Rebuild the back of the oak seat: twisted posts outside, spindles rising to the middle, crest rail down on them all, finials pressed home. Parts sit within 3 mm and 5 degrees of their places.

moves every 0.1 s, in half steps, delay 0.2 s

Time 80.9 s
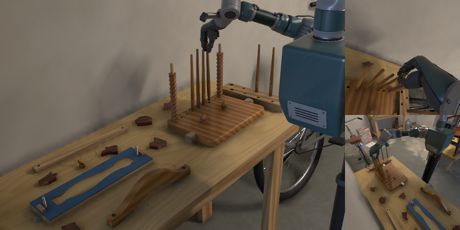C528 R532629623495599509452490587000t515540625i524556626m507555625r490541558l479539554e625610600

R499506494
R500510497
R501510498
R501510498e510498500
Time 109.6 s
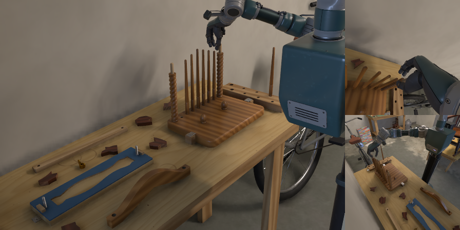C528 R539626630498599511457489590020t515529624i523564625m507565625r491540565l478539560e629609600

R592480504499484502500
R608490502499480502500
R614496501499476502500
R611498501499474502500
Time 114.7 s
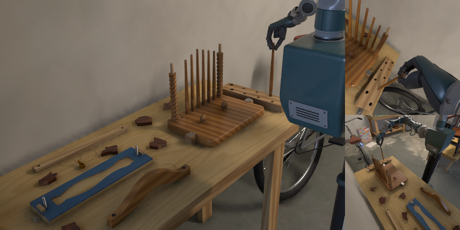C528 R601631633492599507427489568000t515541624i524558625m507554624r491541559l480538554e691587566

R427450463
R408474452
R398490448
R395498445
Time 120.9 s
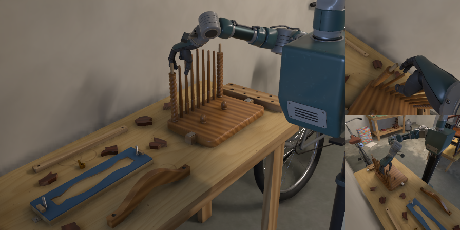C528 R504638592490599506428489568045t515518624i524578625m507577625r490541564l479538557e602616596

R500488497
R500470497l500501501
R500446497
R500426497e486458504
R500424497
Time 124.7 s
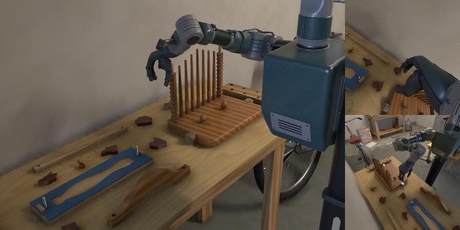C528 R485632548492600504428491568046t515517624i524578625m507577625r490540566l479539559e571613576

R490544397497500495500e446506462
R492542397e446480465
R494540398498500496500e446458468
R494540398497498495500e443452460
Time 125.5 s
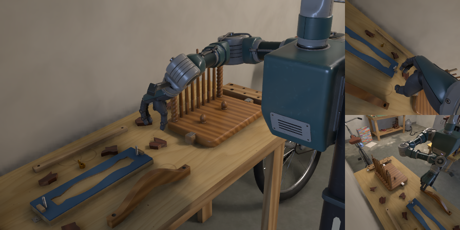C528 R482650506498600500427498568046t515517624i524578625m507577625r490540566l479539559e548609560

R488546409e459528429
R489544417
R488540434
R491536450
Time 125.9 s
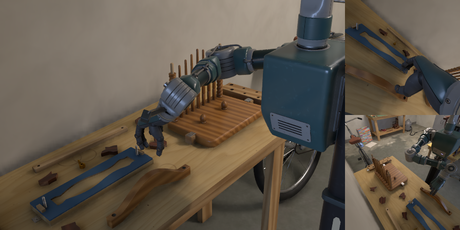C528 R479660486500600499427501568046t515517624i524578625m507577625r490540566l479539559e537615545

R496530473
R500524490
hold
hold
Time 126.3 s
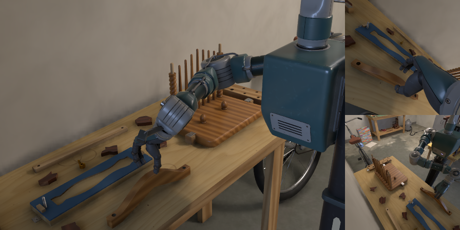C528 R478667477500600499427501568046t515517624i524578625m507577625r490540566l479539559e533619535

R503500500
hold
hold
hold
R502498501
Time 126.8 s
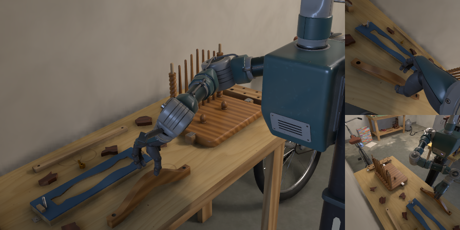C528 R478668477500600498427501568046t515517624i524578625m507577625r490540566l479539559e534620535

R503498502
hold
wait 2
R503518500
R503534500e508526499
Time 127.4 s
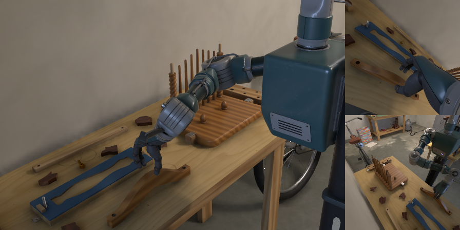C528 R478668477500600498427501568046t515517624i524578625m507577625r490540566l479539559e534620535

R502540501e512540497
R503538500e512536497
R501530498e511530496
R501520498500500500500e508524496
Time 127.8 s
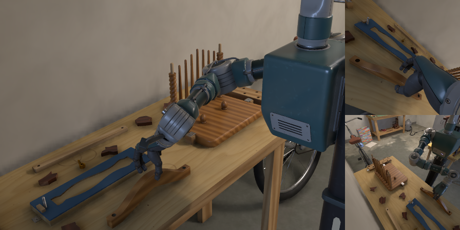C528 R478674478500600498427501568046t515517624i524578625m507577625r490540566l479539559e535625535

Re504514498
hold
hold
hold
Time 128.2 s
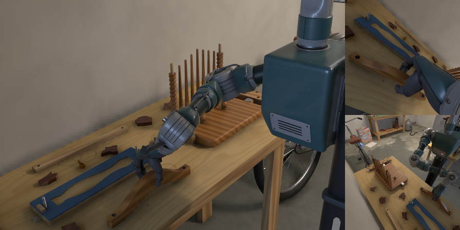C528 R478679478500600498427501568046t515517624i524578625m507577625r490540566l479539559e537630534

Rt500503500i499497500m500497500
Rt500505500i499495500m500495500
Ri500495500m500495500
Rt500504500i500495500m500495500
Rt500504500i500495500m500495500
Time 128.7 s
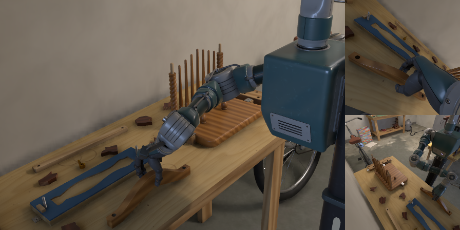C528 R478678478500600498427501568039t515520624i523574625m507573625r490540566l479539559e537630534

Ri500495500m500495500
Rt500504500i500495500m500495500
Rt500504500i500495500m500495500
Rt500504500i500495500m500495500
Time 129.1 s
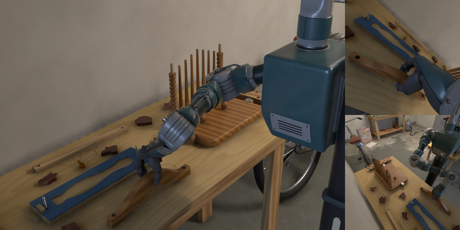C528 R478678478500600498427501568029t515524624i524568625m507568625r490540566l479539559e537630534

Rt500504500i500495500m500495500
Rt500501500i500495500m500499500
Rt500505499i500497499m500497499
Rt501516495i499493497m499493496r500500498l500500498
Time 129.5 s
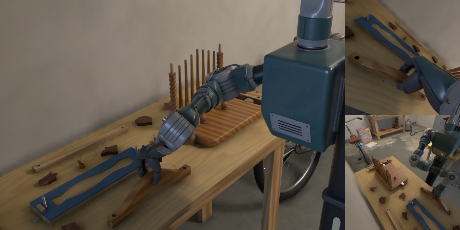C528 R478678478500600498427501568021t515527625i524563626m507563626r490540566l479539559e537630534

Rt502527491i498489496m499488495r500500497l501500497
Rt503528489i498487495m499487494
Rt503528490i498486495m499486494r500500497l501501497
Rt503527490r500500497
Rl500501498
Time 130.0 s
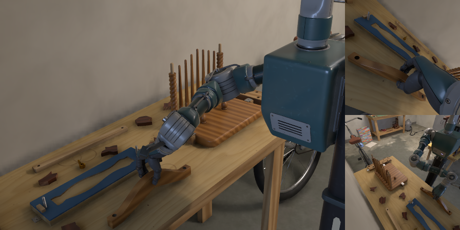C528 R478679478500600498427501568018t515529624i524562625m506562625r490540563l479539556e537630534

Rr500500497l500500498
Rl501498500
hold
hold
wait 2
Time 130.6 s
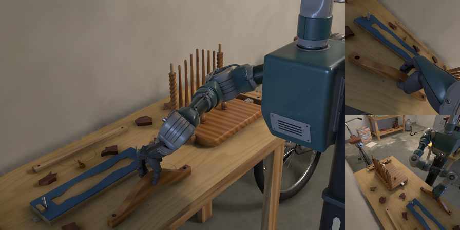C528 R478679478500600498427501568018t515529624i524562625m506562625r490540559l479538554e537630534

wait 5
R503480500
R503460502
R506450512
R512448527
R524448550e517472552
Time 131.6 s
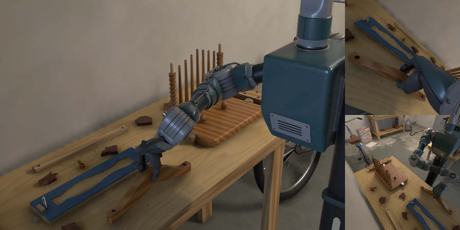C528 R478673478500600498427501568018t515529624i524562625m506562625r490540559l479538554e537628535

R535448571e526452574
R545448584e534430589
R548448587e540408591
R551446587e553412588
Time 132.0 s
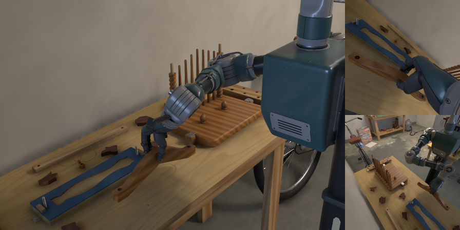C528 R483663490500600498427501568018t515529624i524562625m506562625r490540559l479538554e540622545

R551446587e567434583
R551446587e576456575
R550448585
R550448585
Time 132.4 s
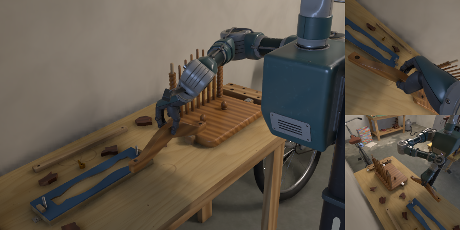C528 R494652509499600498427501568018t515529624i524562625m506562625r490540559l479538554e551605563

R548448584
R547448586
R543448588
R542448589
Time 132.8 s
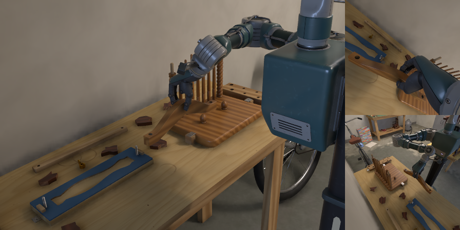C528 R504642528499600498427501568018t515529624i524562625m506562625r490540559l479538554e569600577

R539448589e603474528
R536450590e603472521
R533450590
R531452593
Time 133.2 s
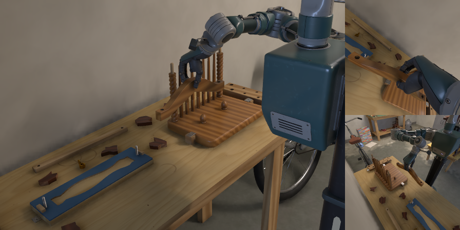C528 R513631547499600499427501568018t515529624i524562625m506562625r490540559l479538554e590595585

R525450597
R523454597
R518454596500500500500
R514454598
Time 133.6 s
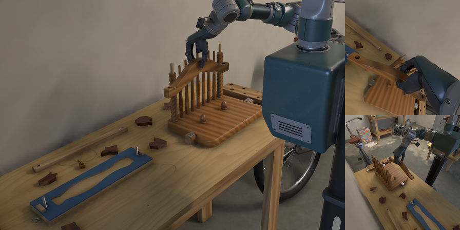C528 R519622568499600499427500568018t515529624i524562625m506562625r490540559l479538554e609592586

R510456600
R505460596
R502464591
R498470580
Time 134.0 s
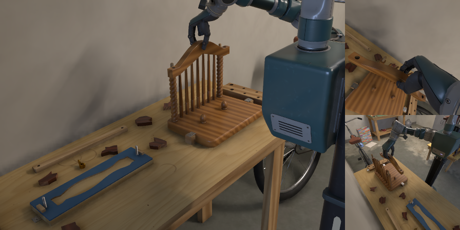C528 R522613589500600498427501568018t515529624i524562625m506562625r490540559l479538554e617591586

R494476569
R494482556
R494488543
R494496526
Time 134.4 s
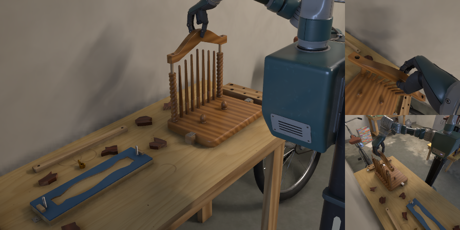C528 R521608607500600498427501568018t515529624i524562625m506562625r490540559l479538554e616590586

R497504513
hold
hold
hold
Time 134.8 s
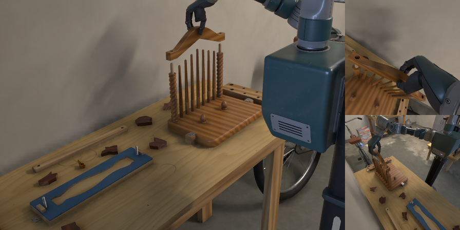C528 R520608612500600499427500568018t515529624i524562625m506562625r490540559l479538554e614590586

hold
hold
R499498494
R498496493
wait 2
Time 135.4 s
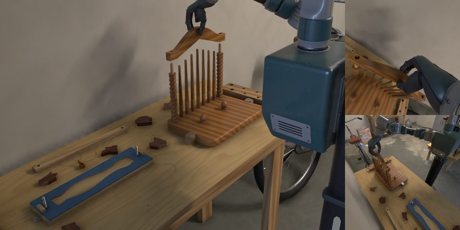C528 R520608612499600499427500568018t515529624i524562625m506562625r490540559l479538554e614591586

hold
R501500496
R499502494
R499504494
R499504494503500500500
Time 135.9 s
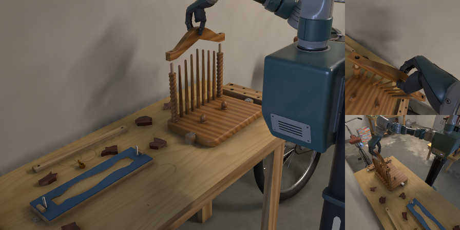C528 R520608612499600499427500568018t515529624i524562625m506562625r490540559l479538554e614590586

R501504493
R501506496
R501508496
R500508497
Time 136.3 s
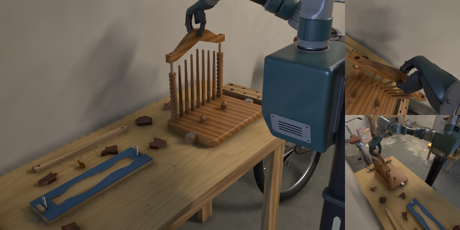C528 R520609611500600500427500568018t515529624i524562625m506562625r490540559l479538554e614591586

R500508497
R500510497
R501510496
R501506496
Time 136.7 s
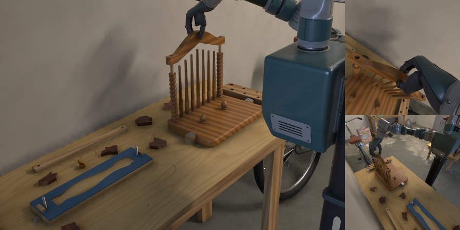C528 R520612612500600500427500568018t515529624i524562625m506562625r490540559l479538554e615592586

R501504496
hold
hold
hold
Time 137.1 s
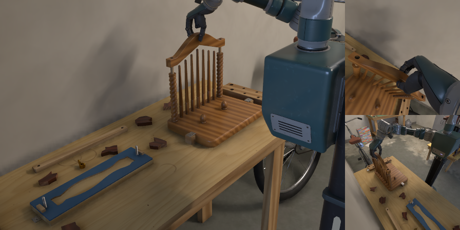C528 R520614612500600500427500568018t515529624i524562625m506562625r490540559l479538554e616593586

R498500496
R498504496
R500508497
R501510496
R501510496
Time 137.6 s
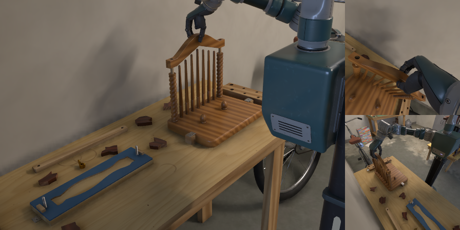C528 R520615611500600500427500568018t515529624i524562625m506562625r490540559l479538554e616593586

R500508497
R500508497
R500508497498500499500
R501508496
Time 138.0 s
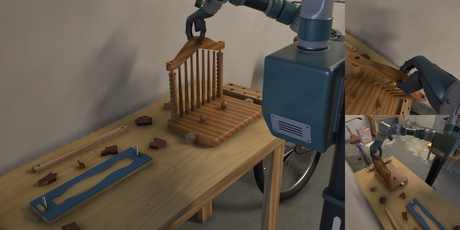C528 R520617611499600500427500568018t515529624i524562625m506562625r490540559l479538554e616594586

R501508496500500500500
R501510496
R501510498
R500506497
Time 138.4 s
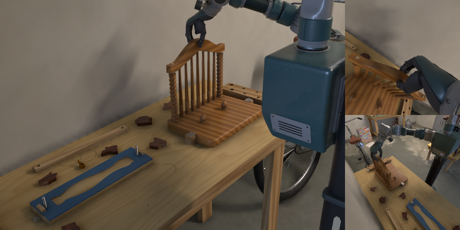C528 R520620611500600499427500568018t515529624i524562625m506562625r490540559l479538554e616595586

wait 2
R501498496
hold
Rt501514496i499493498m500493497
Rt499500500i500499500m500499500
